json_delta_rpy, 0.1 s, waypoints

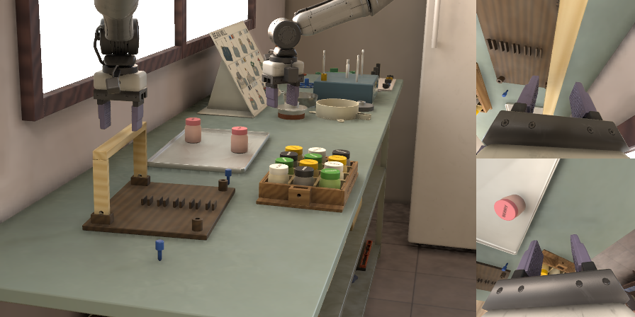R 130 -250 141, 0 0 -100, -48 -88 0, 49. L 198 310 179, 0 0 -100, 93 36 0, 55. Base. Camera -807 1523 539, 50 -83 -27, -85 -52 2

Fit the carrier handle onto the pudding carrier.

{"right": {"position": {"x": -0.2, "y": 0.4, "z": -0.1}, "rotation": {"roll": -0.1, "pitch": -0.2, "yaw": 0.2}}, "left": {"position": {"x": -0.4, "y": 0.1, "z": -15.0}, "rotation": {"roll": -0.1, "pitch": 0.4, "yaw": -0.2}}}
